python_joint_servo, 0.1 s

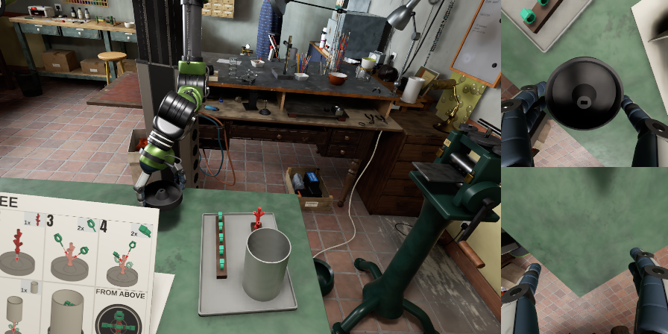R joints 0 65 13 13 -115 20, 700 -197 203, 1 0 -100, 95 -31 1, 126, tips 0 -75 146, 12 74 147, -12 74 147. L joints 18 5 101 28 -77 136, 537 318 127, 0 0 -100, 90 -44 0, 102, tips 0 60 146, 12 -59 147, -12 -59 147. Torso joints 783. Base. Camera 1060 661 631, -82 -16 -56, -25 97 9
right.servo_j([-0.002, 1.133, 0.219, 0.221, -2.006, 0.341])
right.gripper.move(0.126)
right.move_thumb(0.000, -0.075, 0.146)
right.move_index(0.012, 0.074, 0.147)
right.move_middle(-0.012, 0.074, 0.147)
left.servo_j([0.318, 0.089, 1.758, 0.481, -1.339, 2.373])
left.gripper.move(0.102)
left.move_thumb(0.000, 0.060, 0.146)
left.move_index(0.012, -0.059, 0.147)
left.move_middle(-0.012, -0.059, 0.147)
torso.move(0.783)
base.move(0.000, 0.000, 0.000)

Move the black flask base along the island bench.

right.servo_j([-0.002, 1.136, 0.213, 0.221, -2.003, 0.340])
left.servo_j([0.315, 0.086, 1.748, 0.471, -1.316, 2.389])
left.gripper.move(0.088)
left.move_thumb(0.000, 0.052, 0.147)
left.move_index(0.012, -0.053, 0.148)
left.move_middle(-0.012, -0.053, 0.148)
